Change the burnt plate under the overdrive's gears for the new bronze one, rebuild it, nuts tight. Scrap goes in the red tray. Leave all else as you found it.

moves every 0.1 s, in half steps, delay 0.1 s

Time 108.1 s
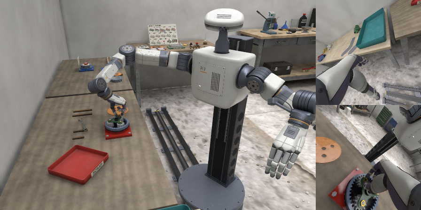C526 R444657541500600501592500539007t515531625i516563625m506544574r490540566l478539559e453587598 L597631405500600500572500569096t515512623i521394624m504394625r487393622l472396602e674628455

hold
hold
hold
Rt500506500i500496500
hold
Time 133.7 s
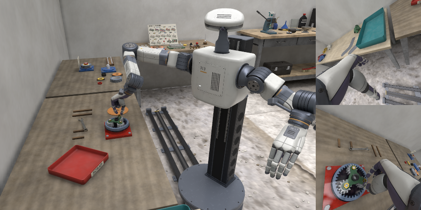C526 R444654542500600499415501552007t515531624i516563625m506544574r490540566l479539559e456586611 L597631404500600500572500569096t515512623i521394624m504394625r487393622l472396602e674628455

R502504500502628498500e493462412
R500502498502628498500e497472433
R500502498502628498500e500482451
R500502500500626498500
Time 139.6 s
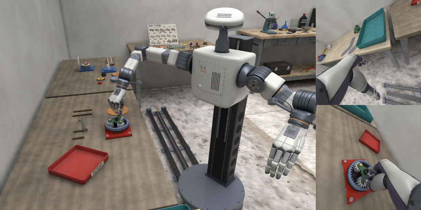C526 R444655542500600500451500413000t517541623i517554624m506544565r490542558l479541553e471594643 L597631405500600500572500569096t515512623i521394624m504394625r487393622l472396602e674628456

R498496500t499502500i500498500
R500498500t499503499i500497499
Rt498496501i499504501m500499510r500497509l501497508
Rt499501500i500499500m500499509r501497508l501497507
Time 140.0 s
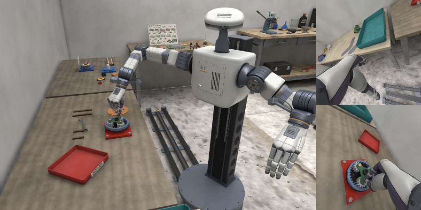C526 R443655542500600500451500413000t516542623i516554624m506545564r489543557l478542552e472594643 L597631405500600500572500569096t515512623i521394624m504394625r487393622l472396602e674628456

Rt499496501i500501501m500499509r500498507l500498506
Rt500499500i500502500m500500502r500500502
Rt500497501i500504501m500500501
Rt500494501i499505501
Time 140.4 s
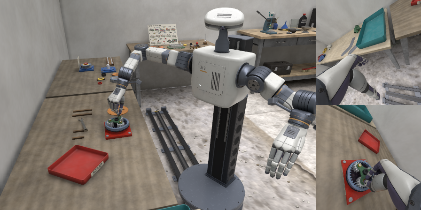C526 R443654542500600500451500413000t515539624i516556625m507543574r490540566l478539559e472594643 L597631405500600500572500569096t515512623i521394624m504394625r487393622l472396602e674628456

Rt500492501i499505501
Ri499504500
hold
hold
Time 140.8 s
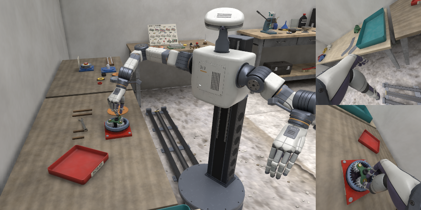C526 R443655542500600500451500413006t515531625i515562625m507544574r490540566l478539559e472594643 L597631405500600500572500569096t515512623i521394624m504394625r487393622l472396602e674628456

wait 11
R500496500500524500500
R500494500500550500500
R500494500500576500500
R500494500500592500500e465492455
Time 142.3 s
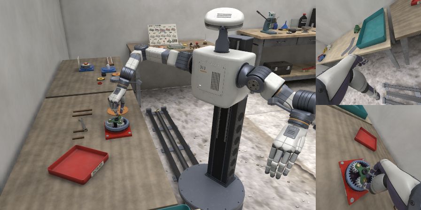C526 R444654542500600500438500421007t515531625i515562625m507544574r490540566l478539559e471593642 L597631405500600500572500569096t515512623i521394624m504394625r487393622l472396602e674628456

R500496500500606500500
R500500498502618500500
R500502498502624500500
R500504498502628500500e446478365
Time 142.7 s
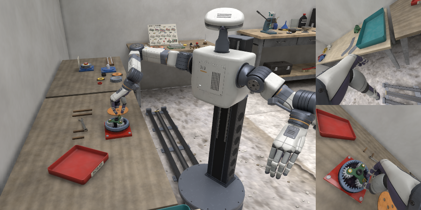C526 R444653542501600500402501478007t515531625i515562625m507544574r490540566l478539559e463591630 L597631405500600500572500569096t515512623i521394624m504394625r487393622l472396602e674628456

R500504500502628500500
R502504500502630500500e472468380
R502504500502628498500e485456388
R500500500502630500500e494448404
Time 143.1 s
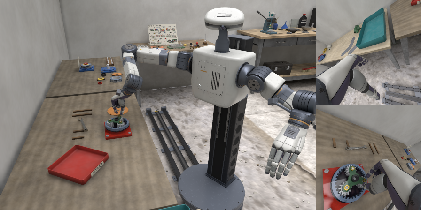C526 R444654542500600499420501560007t515531625i515562625m507544574r490540566l478539559e454587606 L597631405500600500572500569096t515512623i521394624m504394625r487393622l472396602e674627456

R500500498502630498500
R500502500502628498500e498496453
R500504500500628498500e499500471
R498504500500628500500
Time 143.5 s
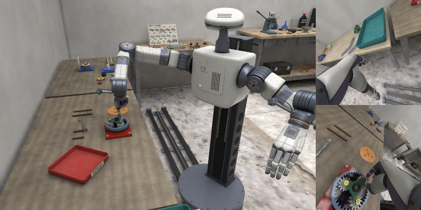C526 R444655541500600500496500600007t515531625i515562625m507544574r490540566l478539559e453582592 L597631404500600500572500569096t515512623i521394624m504394625r487393622l472396602e674628456

R500506500500628500500e498514512
R500508500500626500500
R500510500500614500500
R500512502500590500500
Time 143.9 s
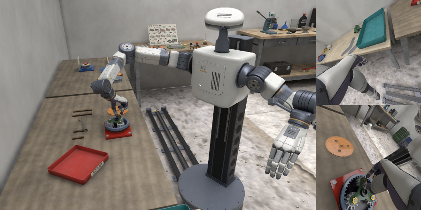C526 R444656541500600500574500567007t515531625i515562625m507544574r490540566l478539559e453583593 L597631404500600500572500569096t515512623i521394624m504394625r487393622l472396602e674628456

R500510502498558500500
R500504500498528500500
hold
hold
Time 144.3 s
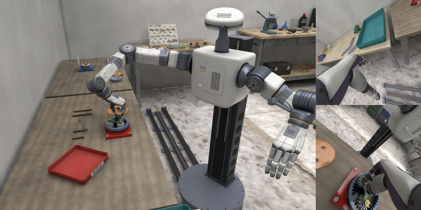C526 R444657541500600500596500527007t515531625i515562625m507544574r490540566l478539559e453586600 L597631405500600500572500569096t515512623i521394624m504394625r487393622l472396602e674628456

hold
Rt500506500i501495500
hold
hold
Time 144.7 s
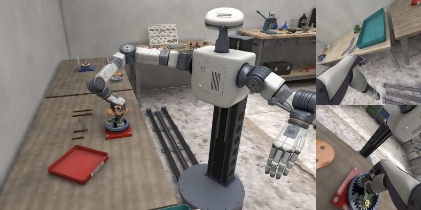C526 R444657541500600500596500527004t515533625i516561626m507544574r490540566l478539559e453586600 L597631405500600500572500569096t515512623i521394624m504394625r487393622l472396602e674628456

Rt500505498i500497499
Rt501509497i501493497m500500498r500501498l501501498
Rt501511496i501490496m500500497r500500497
Rm500500497r500500497l501501497
Rt502509497i501492498m500500497r500500497
R500500502t502508498i501493498m500500497r500500497l500500498
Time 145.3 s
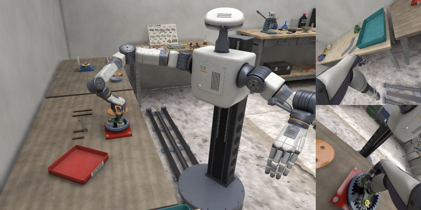C526 R444657541500600500596500528001t514535624i516559625m507544571r490540563l479540557e453586600 L597631404500600500572500569096t515512623i521394624m504394625r487393622l472396602e674628456

Rt502507498i501494498m500500497r500500497l500500498
R500500502500498500500t502508498i501493498m500500497r500500497l500500498
R500500502500480500500t502509498i501492498m500500497l500501498
R502498502500458500500t502510497i501491497m500500497r500501498l500501498
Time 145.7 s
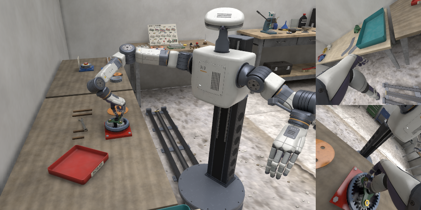C526 R444657541500600500596500529002t514535624i516560625m507544567r490540559l479540554e453586600 L597631404500600500572500569096t515512623i521394624m504394625r487393622l472396602e674628456

R502498502500432500500i501492497m500500497r500501498l500501498
R502500502500412500500t502508498i501493498m500501498
R502500500500398500500r500501499
R502498500502394500500t501507498i501496499
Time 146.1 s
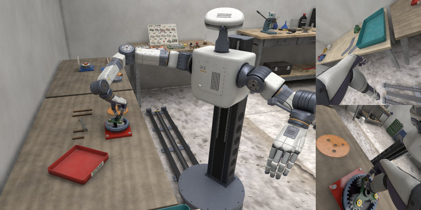C526 R444657542500600499570500571002t516535625i516559625m507545564r490541557l478541552e453586594 L597631404500600500572500569096t515512623i521394624m504394625r487393622l472396602e674628456

R500498502502396502500t499508497i501495498m500500501e503478484
R500498500500396500500t497507498r500501501l500500501
R500498500500398500500t496508498i501493498
R502498500500396500500t496508497i501493498r500501500
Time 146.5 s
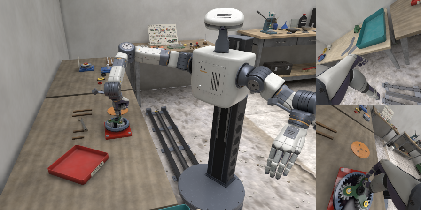C526 R443657542500600500506500600002t519535624i516559625m507545565r490542558l478541552e453582591 L597631404500600500572500569096t515512623i521394624m504394625r487393622l472396602e674628456

R502500500500396500500t495509497i501492498m500500499l501500499
R502500500500396500500t495510496i501491497r499500498e505484539
R502500500500398500500t496510497m500500498l500501499
R500500500500396500500i502490497
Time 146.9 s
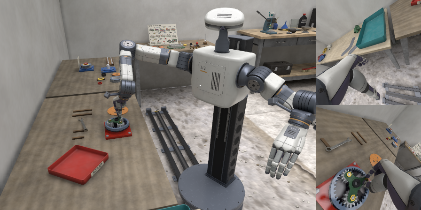C526 R443657542500600500440500580001t517536624i516559625m507545564r490543557l479541552e454580596 L597631404500600500572500569096t515512623i521394624m504394625r487393622l472396602e674628456

R502500502500396498500r500501499
R503500505500396498500e519536605
R503500505498398500500
R501500506498396500500t493507498
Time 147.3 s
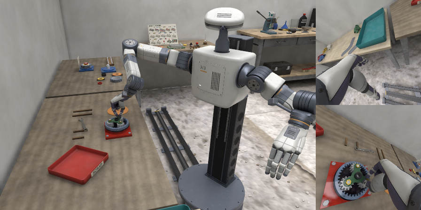C526 R443657541500600501402500521000t520538624i516558625m507545563r490543556l478542551e456581611 L597631404500600500572500569096t515512623i521394624m504394625r487393622l472396602e674628456

R501500506500396500500t496508497e549546618
R501500508500396500500
R499502508498400500500
R497500508498404498500
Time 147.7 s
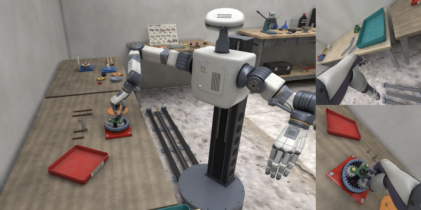C526 R444657541500600501413500452000t522542623i517556625m507545563r490543556l478542551e464590632 L597631404500600500572500569096t515512623i521394624m504394625r487393622l472396602e674628456

R497502508498420500500
R495502507498436500500
R495502505498462500500
R493502505498484498500
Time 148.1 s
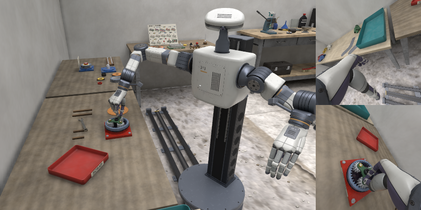C526 R444657541499600501448500414000t522544622i517556625m507545563r490543556l478542551e471594642 L597631404500600500572500569096t515512623i521394624m504394625r487393622l472396602e674628456

R493500505
hold
R493496505
R493494505
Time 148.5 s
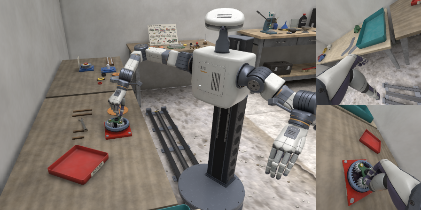C526 R444657541499600500452500412000t522544622i517556624m507545563r490543556l478542551e471594643 L597631404500600500572500569096t515512623i521394624m504394625r487393622l472396602e674628456

R493490505
R493490505t494500500i500497499m500500501r500499501l501499500
R493490503t494501500i500496499m500500502l501499501
Rt496503499i500495498m500500501
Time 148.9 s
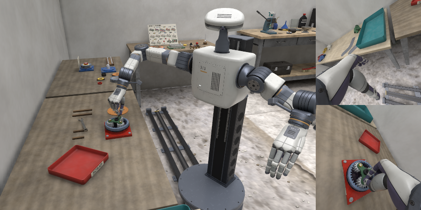C526 R444655542499600500451500413000t519543622i517554624m507545563r490543556l478542551e471594643 L597631405500600500572500569096t515512623i521394624m504394625r487393622l472396602e674628456

R500498500l500501500
Rt497495502i500502501m499499510r500498509l501498508
Rt497499501i500498500m499499509r500498508l501498507
Rt498504499i501494498m500500503r500500503l501499503
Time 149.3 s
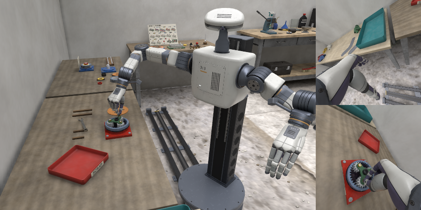C526 R444654542500600500451500413000t517541623i516555625m506544569r490541562l479540556e472594643 L597631404500600500572500569096t515512623i521394624m504394625r487393622l472396602e674628456

Rt499490501i499508501m500500502r500500502l500500502
Rm500500502
Rm500500502r500500502
Rm500500502r500500501
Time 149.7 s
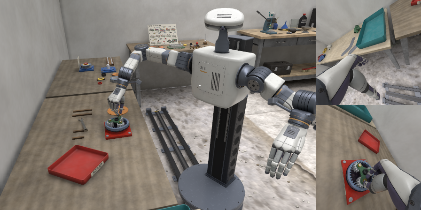C526 R444654542500600500451500413005t515533624i516561625m506544573r490540565l479539559e472594643 L597631405500600500572500569096t515512623i521394624m504394625r487393622l472396602e674628456

Rt500499500m500500501
hold
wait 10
R500496500500524500500
R500494500500550500500
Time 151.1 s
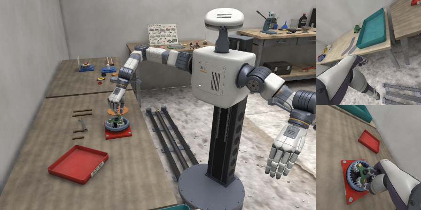C526 R443654542500600500450500413007t515531624i515563626m506544574r490540566l479539560e472594643 L597631405500600500572500569096t515512623i521394624m504394625r487393622l472396602e674628456

R500494500500576500500
R500496500500592500500
R500498500500606500500
R500500498502618500500
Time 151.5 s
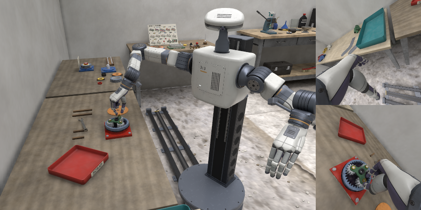C526 R444653542501600500413500451007t515531624i515563626m506544574r490540566l479539560e468592639 L597631405500600500572500569096t515512623i521394624m504394625r487393622l472396602e674628456

R500502498502626500500e438468376
R500502498502628500500
R500502500502630500500
R502504500502630500500e472482382
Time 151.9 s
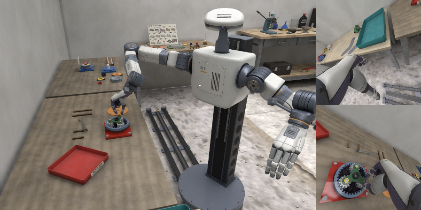C526 R443654542500600499405501532008t515531624i515563626m506544574r490540566l479539560e457587618 L597631404500600500572500569096t515512623i521394624m504394625r487393622l472396602e674628456

R502506500502628498500e484468394
R500504500502628498500e493460412
R500502498502628498500e498470431
R500502498502628498500e499488447
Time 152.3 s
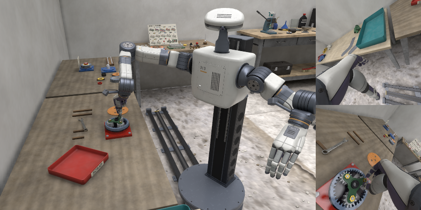C526 R444655542500600499464501593008t515531624i515563626m506544574r490540566l479539560e453582597 L597631404500600500572500569096t515512623i521394624m504394625r487393622l472396602e674628456

R500502500500628500500
R500504500500628500500e498512498
R500504500500628500500
R500508500500626500500
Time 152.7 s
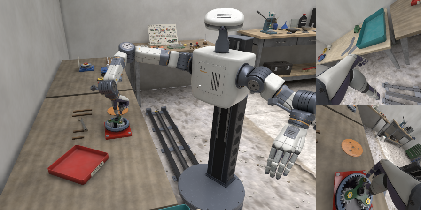C526 R444655541499600500548500587008t515531624i515563626m506544574r490540566l479539560e453582591 L597631405500600500572500569096t515512623i521394624m504394625r487393622l472396602e674628456

R500512502498614500500
R498512502498590500500
R498508502498560500500
R500504500
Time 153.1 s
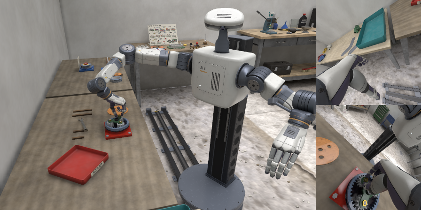C526 R443657541500600500594500534008t515531624i515563626m506544574r490540566l479539560e453586598 L597631405500600500572500569096t515512623i521394624m504394625r487393622l472396602e674628456

R502502498500508500500
hold
hold
R500500502t500506500i501494500
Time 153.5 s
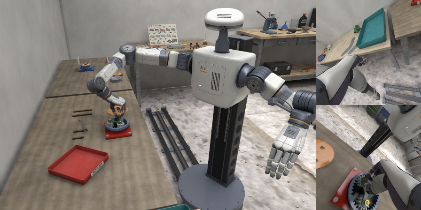C526 R444657541500600500596500527008t515531624i515563626m506544574r490540566l479539560e453587600 L597631404500600500572500569096t515512623i521394624m504394625r487393622l472396602e674628456

hold
hold
Rt500504498i500495498
Rt501508497i501491496m500500497r500500498l500500498
Rt501509497i501490496r500500497l501500497
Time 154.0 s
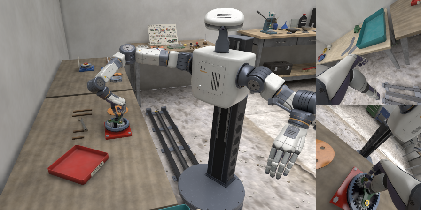C526 R444657541500600500596500527003t515534625i516560626m506544574r490540566l479539560e453587600 L597631404500600500572500569096t515512623i521394624m504394625r487393622l472396602e674628456

Rm500500497
Ri501492498m500500497r500500497l501501497
Rt502507498i501493498m500500497r500500497
Rt502504499i501496499m500500497l500500498
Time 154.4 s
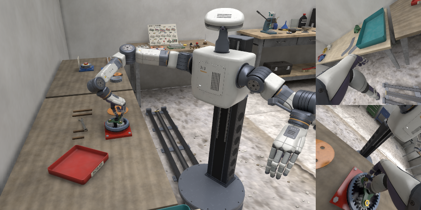C526 R444657541500600500596500527002t514534624i516559625m506544571r490540563l479540556e453587600 L597631404500600500572500569096t515512623i521394624m504394625r487393622l472396602e674628456

R500500500500496500500m500500497r500501498l500500498
R500500500500480500500
R500498502500458500500t501504499m500500499l500501500e498492475
R502498502500430500500
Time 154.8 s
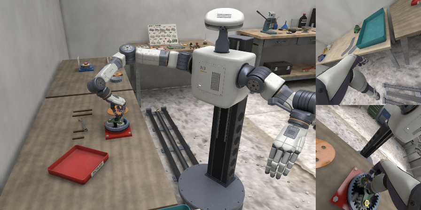C526 R444657541500600500595500532003t515534624i516560626m507544567r490541560l479540554e453587599 L597631405500600500572500569096t515512623i521394624m504394625r487393622l472396602e674628456

R502498502500410500500
R502500500500400500500e500482464
R500500500500396500500t499506498i500495498
R500498500502396500500t499505499i500496499l500500499
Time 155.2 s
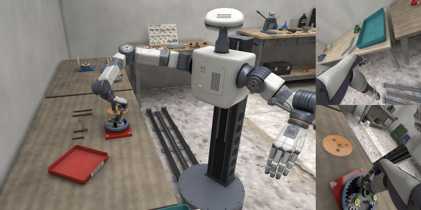C526 R444657542500600499563501577003t517534624i516559625m507544567r490541560l479541554e453584593 L597631404500600500572500569096t515512623i521394624m504394625r487393622l472396602e674628456

R500498500502396500500t498504499
R500498500500398500500l500499500
R500500500500396500500t497506498i501494498e503482517
R500500500500396500500t497507498i501493498m500500499r500501499l501500500
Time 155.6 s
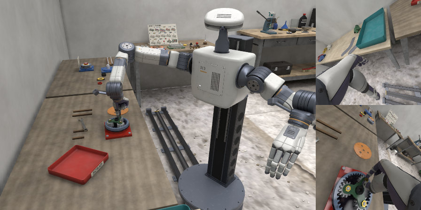C526 R443657542500600500498500600003t517534624i516559626m507544567r490541559l478541554e453581591 L597631404500600500572500569096t515512623i521394624m504394625r487393622l472396602e674628456

R500500500500396500500i501492498m500500498l500501499
R500500500500396500500i501494498r500501498l500501498e507490554
R500500500500396500500t498503499i501495499r500500499l500500499
R502500500500396500500t497504499i501494498m500500501e514514586
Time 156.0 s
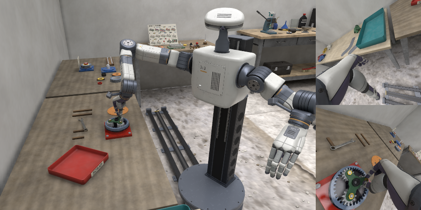C526 R443657542500600500433500574002t517535624i516559626m507544565r490542558l478541553e454579599 L597631404500600500572500569096t515512623i521394624m504394625r487393622l472396602e674628456

R502500502500396500500t497505498m500500501e518542607
R501500504500398500500t496506498i501493498m499500500
R500500502498396500500t498507498i501491497m500500498l500501499e539548616
R500500500498396500500t499508498i502491497r499501499
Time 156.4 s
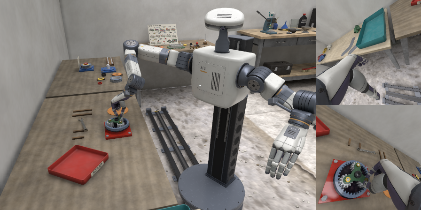C526 R443657542500600501401500512002t516535624i516559626m506544566r490542558l478541553e458584617 L597631404500600500572500569096t515512623i521394624m504394625r487393622l472396602e674628456

R500500500498398500500i502490496m500501498r499501498
R497500504500400500500t498508497
R497502506498404500500i501492497l500500499
R495500503498418500500
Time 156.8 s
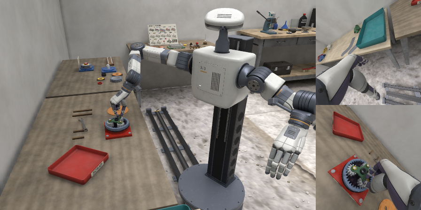C526 R444657541500600501417501445001t517536624i516558625m506545564r490543556l478542552e467591636 L597631404500600500572500569096t515512623i521394624m504394625r487393622l472396602e674628456

R495500503498436500500
R495500503498462498500t494507498i501491497m500500499
R493502505498484498500
R493500505
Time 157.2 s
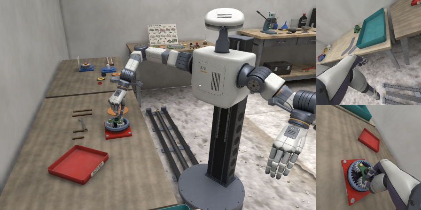C526 R444657541499600500450500413000t518536623i516557625m506545563r490543556l478542551e471594643 L597631404500600500572500569096t515512623i521394624m504394625r487393622l472396602e674628456

Rt496504499i501496499
R493500503m500499502r500500501l501500501
R495500503t502502499i500498499l501500502
R496496501t502502499i500497499l501500501
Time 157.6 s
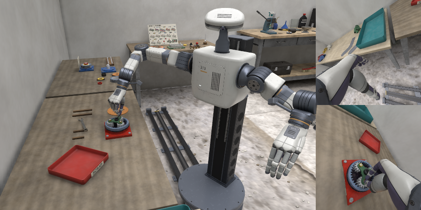C526 R444656541499600500452499412000t514540623i517554624m506545563r490543556l478542551e472594643 L597631405500600500572500569096t515512623i521394624m504394625r487393622l472396602e674628456

R498492502
Rt501500500i500499500m500500499
Rt500496502i499504502m500499505r500498505l501498504
Rt500497501i499503501m500499510r500497509l500498507
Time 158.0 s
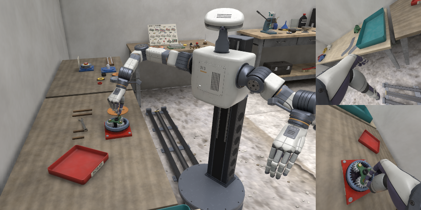C526 R443655542500600500451500413000t515540622i517553624m506544564r490543557l478542552e472594643 L597631405500600500572500569096t515512623i521394624m504394625r487393622l472396602e674628456

R500500500t501503499i501497499m500500507r500498505l500498505
Rt501500500i500499500m500500505r500500504l500499504
Rt501504499i501496499m500501500r500501500l501500500
Rt500502500i500499500
